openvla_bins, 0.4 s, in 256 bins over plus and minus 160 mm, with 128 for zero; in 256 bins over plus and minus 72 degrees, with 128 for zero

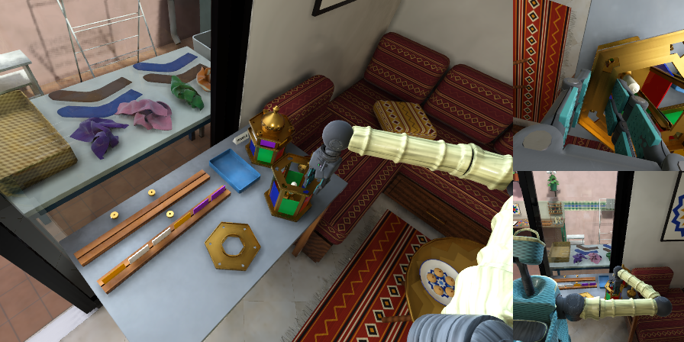R 203 44 976, -13 63 77, -72 -59 36, 32. Base. Camera 948, 13 -62 -77

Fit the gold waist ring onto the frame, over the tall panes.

128 133 133 128 128 128 55 128 128 128
